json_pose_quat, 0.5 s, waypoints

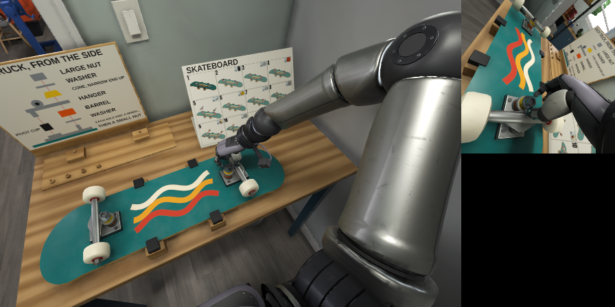R 446 -175 124, 1 -1 -100, 50 86 0, 15, tips 13 20 105, 13 59 105, 6 37 62, -8 34 56. Base. Head -25 52. Camera 119 -33 636, 56 -26 -79, -42 -91 0
{"arm": {"position": [0.446, -0.175, 0.124], "rotation": [0.005, 0.261, 0.965, -0.002], "gripper": 0.015, "thumb": [0.013, 0.020, 0.105], "index": [0.013, 0.059, 0.105], "middle": [0.006, 0.037, 0.062], "ring": [-0.008, 0.034, 0.056]}, "base": [0.000, 0.000, 0.000], "head": [-0.435, 0.906]}

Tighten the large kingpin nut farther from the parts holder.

{"arm": {"position": [0.444, -0.175, 0.124], "rotation": [0.001, 0.196, 0.981, -0.001], "gripper": 0.014, "thumb": [0.013, 0.023, 0.105], "index": [0.013, 0.056, 0.105], "middle": [0.005, 0.036, 0.062], "ring": [-0.008, 0.034, 0.055]}}
